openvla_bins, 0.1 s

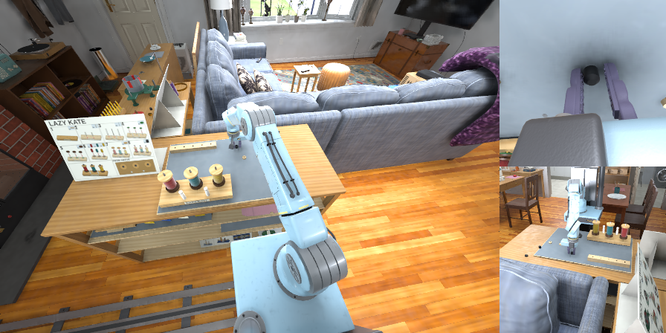R -87 -121 972, 0 62 79, 99 -12 9, 24. Base. Head -10 52. Camera 717, 0 -62 -79

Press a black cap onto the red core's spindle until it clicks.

128 128 128 128 128 128 31 128 128 128 128 128
